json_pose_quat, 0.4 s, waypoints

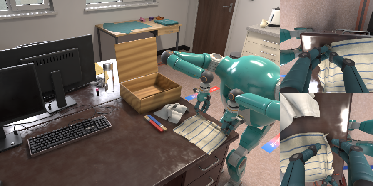R 342 -88 47, -1 0 -100, -100 -1 1, 27, tips 0 -22 146, 12 21 147, -12 21 147. L 341 103 22, 1 -1 -100, 100 1 1, 0, tips 0 5 145, 12 -4 146, -12 -3 146. Base. Camera 1256 599 810, -48 -72 -51, -83 55 1
{"right": {"position": [0.342, -0.088, 0.047], "rotation": [0.003, 0.710, -0.704, -0.003], "gripper": 0.027, "thumb": [0.000, -0.022, 0.146], "index": [0.012, 0.021, 0.147], "middle": [-0.012, 0.021, 0.147]}, "left": {"position": [0.341, 0.103, 0.022], "rotation": [0.007, 0.704, 0.710, 0.002], "gripper": 0.000, "thumb": [0.000, 0.005, 0.145], "index": [0.012, -0.004, 0.146], "middle": [-0.012, -0.003, 0.146]}, "base": [0.000, 0.000, 0.000]}

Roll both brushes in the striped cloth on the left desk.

{"right": {"position": [0.370, -0.098, 0.085], "rotation": [0.004, 0.710, -0.704, -0.003], "gripper": 0.035, "thumb": [0.000, -0.027, 0.146], "index": [0.012, 0.025, 0.147], "middle": [-0.012, 0.026, 0.147]}, "left": {"thumb": [0.000, -0.023, 0.127], "index": [0.012, 0.017, 0.134], "middle": [-0.012, 0.018, 0.134]}}
